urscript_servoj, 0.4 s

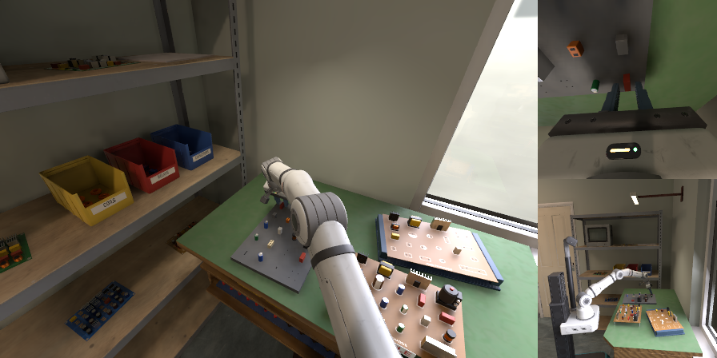R joints -31 61 49 -18 55 51, 770 353 43, 37 -8 -93, 21 98 0, 28. Torso joints 406. Base. Camera 9 177 659, 80 25 -54, 30 -96 0
servoj([-0.5339, 1.0637, 0.8465, -0.3189, 0.9677, 0.8945])
rq_move(191)
set_torso([0.406])
set_base([0.000, 0.000, 0.0000])

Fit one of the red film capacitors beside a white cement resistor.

servoj([-0.5338, 1.0754, 0.8499, -0.3220, 0.9538, 0.9006])
set_base([0.000, 0.000, 0.0001])
